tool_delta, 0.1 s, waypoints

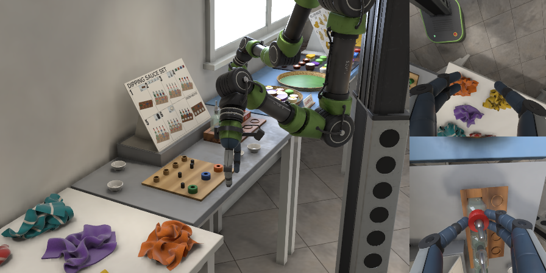R 153 827 2392, 9 100 -4, 88 -10 -46, 26, tips 0 -23 145, 12 20 146, -12 21 147. L 59 655 1249, 0 100 0, -17 0 -99, 59, tips 0 38 145, 12 -38 146, -12 -38 146. Base. Camera 968, -1 40 92, 100 1 0

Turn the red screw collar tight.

R499500500500497531484t500522492i500484494m500479492 L500500500500500500501t500500500i500500500m500500500 B500500500
